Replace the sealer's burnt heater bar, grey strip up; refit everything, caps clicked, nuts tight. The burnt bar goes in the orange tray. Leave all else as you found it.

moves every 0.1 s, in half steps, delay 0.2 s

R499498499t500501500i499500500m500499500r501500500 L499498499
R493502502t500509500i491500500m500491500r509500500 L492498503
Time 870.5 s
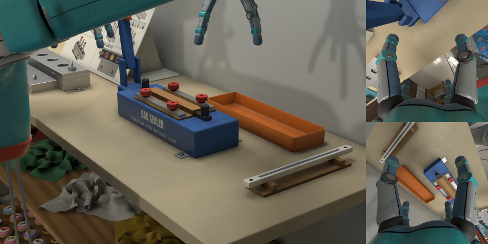C521 R517565523501600500437500578126t500427623i572500623m500572623r428500623e506522453 L437579587500600500563500422126t500573623i573500623m500427623r427500623e382542631

R486508509t500512500i488500500m500488500r512500500 L484498510e481490510
R473520522500498500500t500511500i489500500m500489500r511500500 L465496522e459480520
R458536532500496500500t500508499i490500499m500490499r510500499 L445496535e435482528
R445548545500496500500t500506500i490500500m500490500r510500500 L429496547e416490532
R437556551500496500500t500505500i489500500m500489500r511500500 L418498556
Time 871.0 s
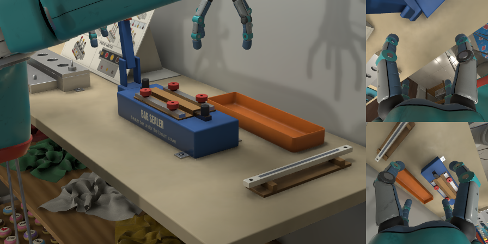C521 R510571529500600500436500576102t500442623i557500623m500557623r443500623e507523456 L429579593500600500563500422126t500573623i573500623m500427623r427500623e373539635

R432560552500496500500t500506500i488500500m500488500r512500500 L413498559
R434562554500496500500t500507500i489500500m500489500r511500500 L412496558
R439562548501496501500t500508500i489500500m500489500r511500500 L413496556
R450564539501496501500t500508500i488500500m500488500r512500500 L413498559
R468554525t500508500i488500500m500488500r512500500 L418498556
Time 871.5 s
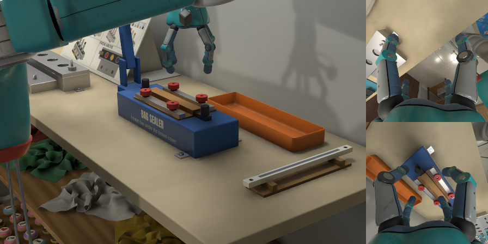C521 R495586542500600500433500574080t500450623i543500623m500543623r457500623e507530471 L408579607501600500563500422126t500573623i573500623m500427623r427500623e344537641

R484536512t500508500i488500500m500488500r512500500 L425496549
R495520503t500511500i494500500m500494500r506500500 L441496536
Rt500512500i494500500m500494500r506500500 L462496525
R500500497500498500500t500512500i496500500m500496500r504500500 L480498514
Rt500504499i491500498m500491498r509500498
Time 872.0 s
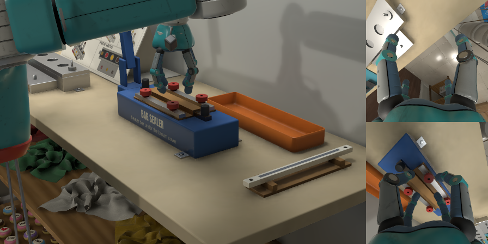C521 R491596545500600500432500573052t500464623i530500623m500530624r470500623e507535475 L391579619500600500563500422126t500573623i573500623m500427623r427500623e321533636

Rt500516494i474500489m500474489r526500489
Rt500506498i492500497m500492497r508500497
Rt500515495i484500492m500484492r516500492
Rt500495503i514500505m500514505r486500505
hold
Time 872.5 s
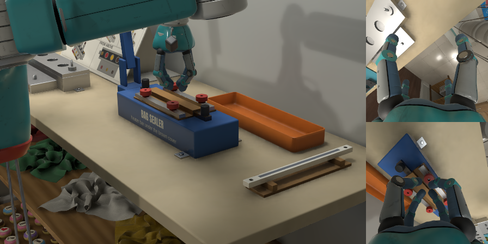C521 R491596545500600500431500573017t500481619i512500617m500512617r488500617e507535475 L390579620500600500563500422126t500573623i573500623m500427623r427500623e320533636

hold
hold
hold
R499496499
R499494499 L499496499
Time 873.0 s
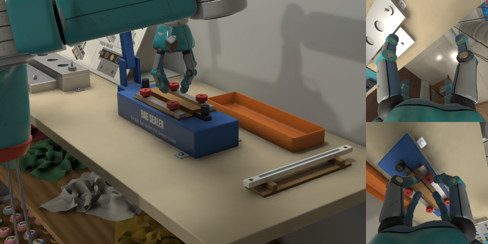C521 R491596545500600500431500573040t500473623i526500623m500526623r474500623e507535475 L391579620500600500563500422126t500573623i573500623m500427623r427500623e320533636

hold
hold
R499498499500502500500 L499496499
R497504500500506500500
R494514500500512500500
R493528502500516500500
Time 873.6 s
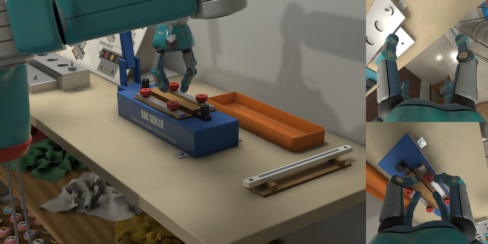C521 R491595545500600500432500574040t500473623i526500623m500527623r473500623e507535475 L390579620500600500563500422126t500573623i573500623m500427623r427500623e320533636

R493534502501516499500
R494532500500510500500
R496524499
R499514499
hold
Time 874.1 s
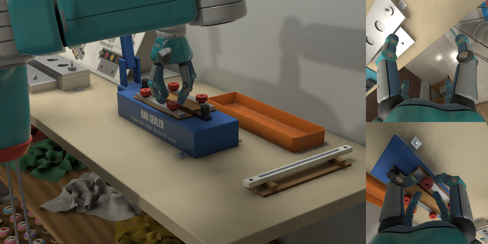C521 R490603546500600500441500581040t500473623i527500623m500527623r473500623e507539477 L390579620500600500563500422126t500573623i573500623m500427623r427500623e320533636

hold
hold
Rt500506498i492500497m500492497r508500497
Rt500502500i498500500m500498500r502500500
Rt500508497i489500496m500489496r511500496
Rt500498501i502500501m500502501r498500501
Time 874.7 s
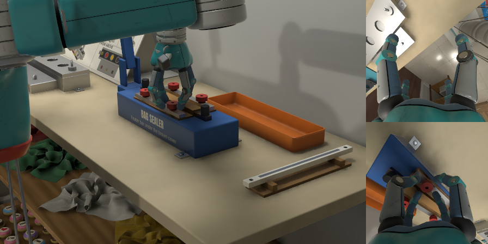C521 R490605546500600500441500581033t500476622i523500622m500523622r477500622e507540477 L390579620500600500563500422126t500573623i573500623m500427623r427500623e320533636

Rt500498501
hold
hold
Ri501500501m500501501r499500501
hold
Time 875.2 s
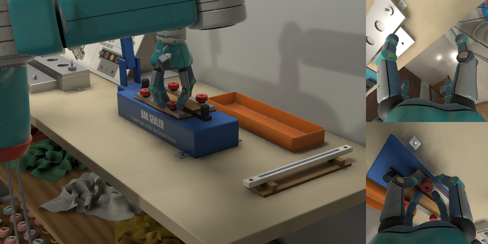C521 R490605546500600500441500581036t500475623i525500623m500525623r475500623e507540477 L390579620500600500563500422126t500573623i573500623m500427623r427500623e320533636

hold
R499498499t500505500i495500500m500495500r505500500
R500500497501498499500
Rt500505500i495500500m500495500r505500500
R499498499500498500500t500505500i495500500m500495500r505500500
R499498499500496500500t500505500i495500500m500495500r505500500
R499498499500488500500t500505500i495500500m500495500r505500500
R499498499500450500500t500503499i495500498m500495498r505500498
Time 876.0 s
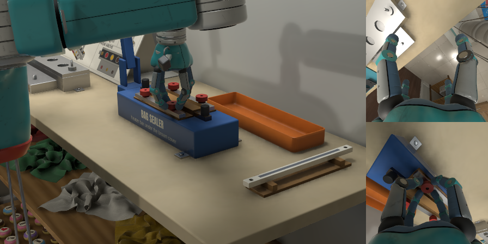C521 R490605545500600500439500579024t500482623i519500623m500519624r481500623e507540476 L390579620500600500563500422126t500573623i573500623m500427623r427500623e320533636

R499498499500408500500t500510495i485500492m500484492r515500492
R499498499500386500500t500516490i476500485m500475485r524500485e500500500
R499496499500380500500t500518489i474500484m500473483r527500483
R499496499501380499500i475500484
R499496499501380499500
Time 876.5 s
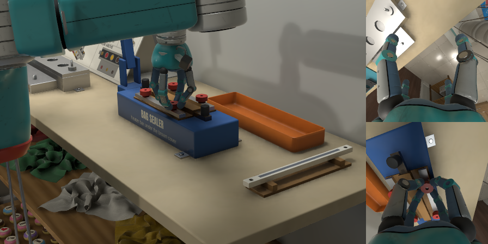C521 R490605545500600500403500524019t500484623i516500622m500517623r483500623e507540476 L391579620500600500563500422126t500573623i573500623m500427623r427500623e320533636

R499496499500380500500
R499496499500380500500
R499496499500380500500
R499494499501378499500e500498500
R499494499501380499500
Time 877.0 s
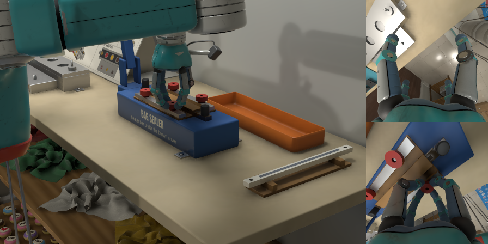C521 R490605546501600500435500424019t500484622i516500622m500517623r483500623e507542476 L390579620500600500563500422126t500573623i573500623m500427623r427500623e320533636

R500496497500382500500
R500496497500382500500
R500496497500380500500
R500494497500380500500
R500494497500380500500e501498496
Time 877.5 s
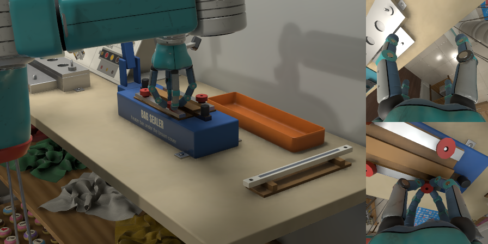C521 R490605546501600500539500408019t500484623i516500622m500517623r483500623e507543476 L390579620500600500563500422126t500573623i573500623m500427623r427500623e320533636

R500496497503380500500
R500494497503380500500
R500494497500380500500
R501496499499380499500e500498500
R501496499501380499500 Le499492499
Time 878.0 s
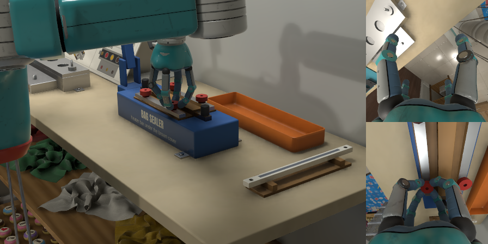C521 R490605545500600501600500492019t500484623i516500622m500517623r484500623e507543476 L390579620500600500563500422126t500573623i573500623m500427623r427500623e320533636

R501494499501380499500
R501494499500382500500
R501496499500382500500
R500494500500380500500
R500494500501388499500t500513493i481500490m500480489r520500489
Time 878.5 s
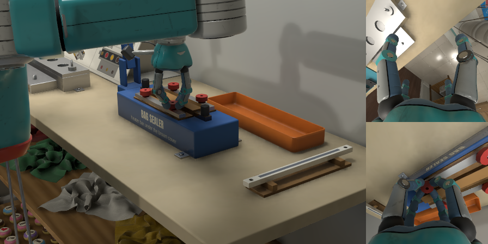C521 R490605545500600500552500586019t500484623i516500622m500517623r484500623e507544476 L390579620500600500563500422126t500573623i573500623m500427623r427500623e320532636

R500496500500432500500t500505498i493500497m500493497r507500497
R500494500500484500500t500499500i501500500m500501500r499500500
R499496499500546500500t500498500i502500500m500502500r498500500
R499496499500594500500t500497500i503500500m500503500r497500500
R499496499500616500500t500496499i503500499m500503499r496500499e500494500
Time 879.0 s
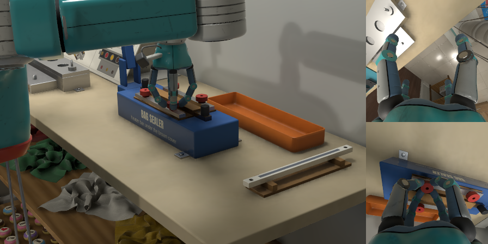C521 R490605545500600500497500600023t500482623i518500623m500518623r482500623e507544476 L390579620500600500563500422126t500573623i573500623m500427623r427500623e320532636

R499496499500620500500t500494500i506500500m500505500r494500500
R499498499500622500500i505500500r495500500
R500498500500620500500
R499498499500620500500
R499498499500622500500
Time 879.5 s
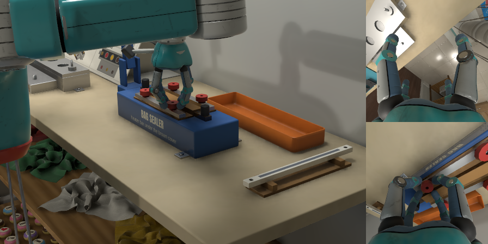C521 R490605545500600501586499551034t500476623i524500623m500523623r476500623e507543476 L390579620500600500563500422126t500573623i573500623m500427623r427500623e320532636

R499498499500620500500
R500498500500622500500e499490501
R499498499500622500500
R499496499500620500500
R499498499499622501500
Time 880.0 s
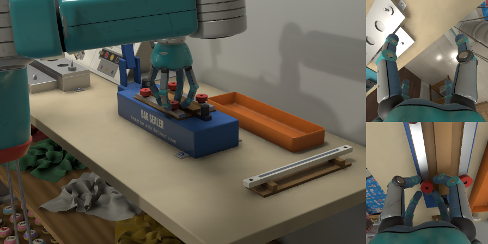C521 R490605546501600501584500446035t500475623i525500623m500524623r475500623e507542476 L391579620500600500563500422126t500573623i573500623m500427623r427500623e320531636

R500496500500622500500
R499496499500620500500
R497498497500622500500
R499498499500622500500
R500498500500620500500
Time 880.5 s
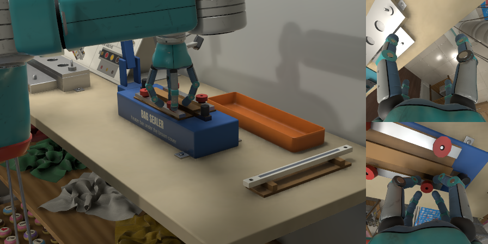C521 R490605545501600500488500401035t500475623i525500623m500524623r475500623e507542476 L390579620500600500563500422126t500573623i573500623m500427623r427500623e320532636

R500496500500622500500e499492504
R499496499500620500500
R499496499500620500500
R499496499499620501500
R499498499499622501500
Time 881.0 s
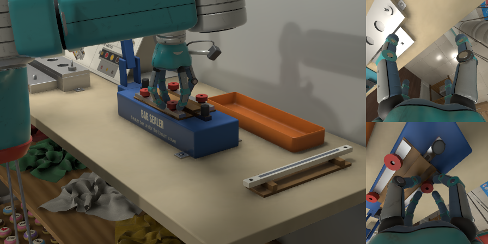C521 R490605545501600500403501477035t500475623i525500623m500524623r475500623e507540476 L390579620500600500563500422126t500573623i573500623m500427623r427500623e320532636

R499498499500622500500t500504500i496500500m500496500r503500500
R499498499500620500500t500505500i495500500m500495500r504500500
R499498499500612500500m500495500r504500500
R500498500500570500500t500505500i495500500m500495500r504500500
R500496500500528500500t500505500i495500500m500495500r504500500
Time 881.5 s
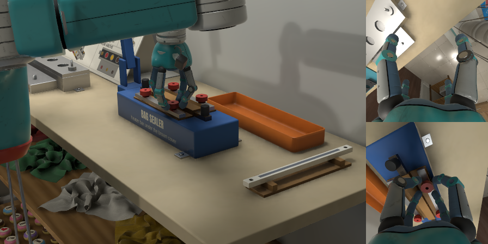C521 R490605545500600500435500576028t500479623i521500623m500521623r478500623e507540476 L390579620500600500563500422126t500573623i573500623m500427623r427500623e320532636

Rt500505500i495500500m500495500r504500500
Rt500500499i497500500m500499500r505500500
R499498499500490500500t500499499i500500499r505500500
R499498499500450500500t500505498i494500497m500493497r504500498e499496501
R499498499500406500500t500511496i485500493m500484493r513500494
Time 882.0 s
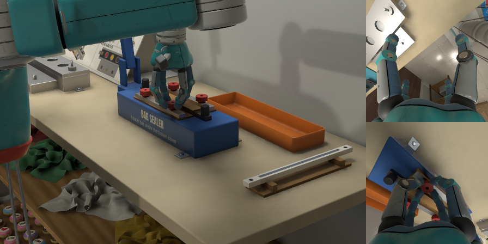C521 R490605545500600500444500583023t500482623i518500624m500519624r482500623e507540476 L390579620500600500563500422126t500573623i573500623m500427623r427500623e320532636

R499498499500384500500t500512496i484500493m500483492r514500493
R499498499500380500500t500510496i486500494m500485493r512500494
R499496499501378499500t500509496i488500494m500486493r511500494
R499496499501378499500t500508496i488500495m500487494r510500495
R499496499500380500500i489500495
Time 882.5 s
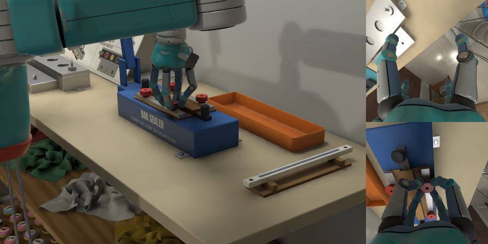C521 R490605546500600500400500496020t500484623i517500623m500517624r483500623e507541476 L390579620500600500563500422126t500573623i573500623m500427623r427500623e320532636

R499498499500378500500
R499498499500378500500m500488495r509500496e500500500
R500496497501378499500
R500496497501378499500i490500496
R500496497500380500500t500508497
